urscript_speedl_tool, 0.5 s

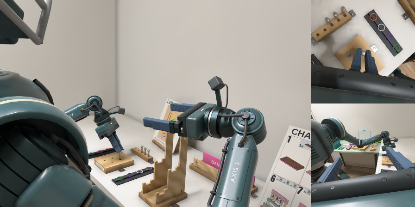R 24 190 631, -82 7 56, 56 -9 83, 110. L -134 456 1010, 48 87 -11, -21 0 -98, 10. Base. Camera 530, 1 25 97, 100 -3 0

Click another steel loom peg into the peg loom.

speedl(in_tool([0.000, 0.000, 0.000, 0.00, 0.00, 0.00]), a=5) # right
rq_move(0) # right
speedl(in_tool([-0.009, 0.000, 0.018, 0.00, 0.00, 0.00]), a=5) # left
rq_move(255) # left
set_base([0.000, 0.000, 0.000])
